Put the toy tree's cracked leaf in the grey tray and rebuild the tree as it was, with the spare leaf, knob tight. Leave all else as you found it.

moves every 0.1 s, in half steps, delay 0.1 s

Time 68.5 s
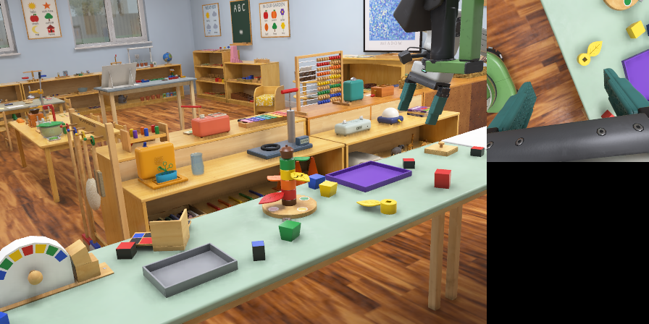C516 R606567552473596510464480591094e692538578

hold
R500496500
R500486500e500486500
R500472500e500472500
R500460500e500460500
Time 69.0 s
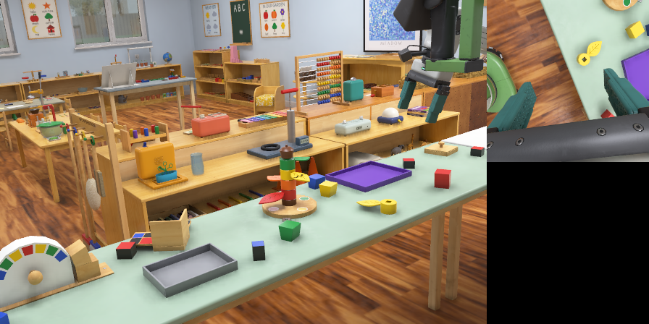C516 R606565552473596510464480591094e692537578

R500450500e500452500
R501446498e499450502
R501448498e499452502
R500454500e500454500
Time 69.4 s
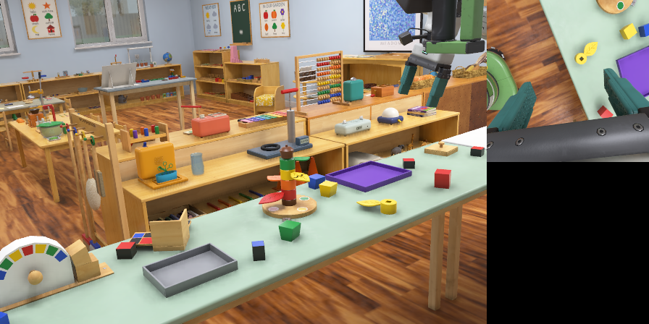C516 R606554552473596510464480591094e692528578

R500454500e500454500
R500454500e500454500
R500452500e500454500
R500452500e500452500
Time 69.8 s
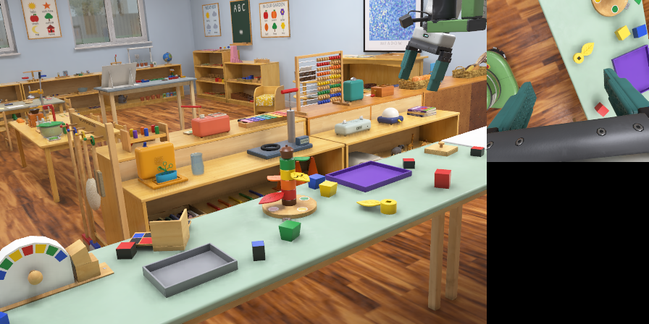C516 R606545552473596510464480591094e692518578

R500454500e500454500
R500452500e500452500
R500452500e500452500
R500456500e500456500
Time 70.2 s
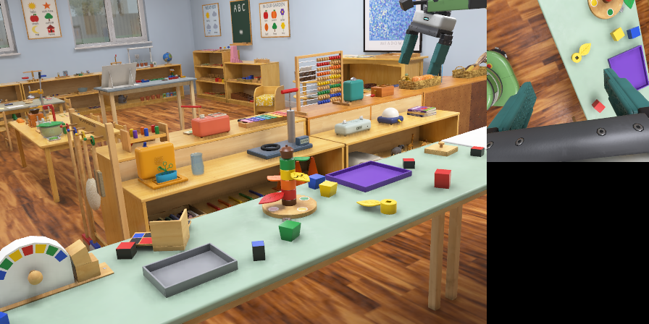C516 R606535552473596510464480591094e692508578

R500468500e503464500
R500484500
R501494498
hold
